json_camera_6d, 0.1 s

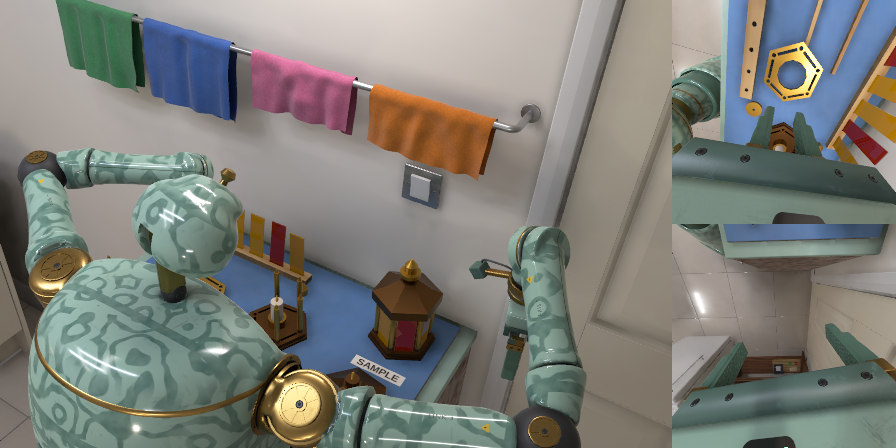R 301 209 1153, -3 80 59, 33 -55 76, 110. L -298 63 1484, -3 80 60, 49 -51 71, 28. Base. Camera 1119, 4 -80 -60
{"right": {"position": [0.301, 0.209, 1.153], "rotation": [-0.942, -0.223, 0.250, 0.333, -0.553, 0.764], "gripper": 0.110}, "left": {"position": [-0.298, 0.063, 1.484], "rotation": [-0.873, -0.313, 0.374, 0.486, -0.514, 0.707], "gripper": 0.028}, "base": [0.000, 0.000, 0.000]}

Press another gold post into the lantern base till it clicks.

{"right": {"position": [0.301, 0.209, 1.153], "rotation": [-0.942, -0.222, 0.251, 0.333, -0.553, 0.764], "gripper": 0.110}, "left": {"position": [-0.356, 0.060, 1.483], "rotation": [-0.866, -0.324, 0.380, 0.498, -0.504, 0.706], "gripper": 0.028}, "base": [0.000, 0.000, 0.000]}
